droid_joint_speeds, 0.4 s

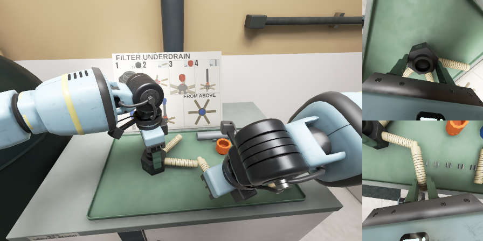R joints 130 40 -97 135 -105 81 -101, 424 -118 72, 36 10 -93, 30 -95 2, 21. L joints 126 15 -96 81 -83 87 -6, 550 41 55, 0 0 -100, 95 31 0, 68. Torso joints 374. Base. Head -6 37. Camera 212 -9 430, 80 -8 -60, -10 -100 0

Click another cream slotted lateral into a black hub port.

[-0.11, -0.52, 0.03, -0.20, -0.07, -0.06, -0.09, 0.89, 0.00, -0.01, 0.00, -0.02, 0.01, 0.00, 0.42, 0.49, 0.000, 0.000, 0.000, 0.000, 0.00, 0.00]
